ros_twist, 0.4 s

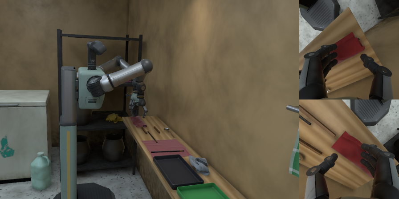R 434 7 89, 0 0 -100, -73 69 0, 59, tips 0 -39 145, 23 38 146, 0 38 146, -23 38 146. L 444 193 90, 0 -1 -100, 64 77 -1, 60, tips 0 39 145, 23 -38 147, 0 -38 146, -23 -38 146. Base. Camera -91 -1903 691, 29 93 -23, 96 -29 6

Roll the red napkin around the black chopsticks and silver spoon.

right_twist: {linear: {x: 0.018, y: 0.015, z: -0.003}, angular: {x: 0.00, y: 0.01, z: 0.64}}
right_gripper: {position: 0.061}
right_thumb: {thumb_x: 0.000, thumb_y: 0.000, thumb_z: 0.000}
right_index: {index_x: 0.000, index_y: 0.002, index_z: 0.000}
right_middle: {middle_x: 0.000, middle_y: 0.002, middle_z: 0.000}
right_ring: {ring_x: 0.000, ring_y: 0.002, ring_z: 0.000}
left_twist: {linear: {x: 0.014, y: -0.010, z: -0.003}, angular: {x: 0.00, y: -0.01, z: -0.71}}
left_gripper: {position: 0.066}
left_thumb: {thumb_x: 0.000, thumb_y: 0.004, thumb_z: 0.000}
left_index: {index_x: 0.000, index_y: -0.002, index_z: 0.001}
left_middle: {middle_x: 0.000, middle_y: -0.007, middle_z: 0.001}
left_ring: {ring_x: 0.000, ring_y: -0.002, ring_z: 0.000}
cmd_vel: {linear: {x: 0.000, y: 0.000}, angular: {z: 0.000}}
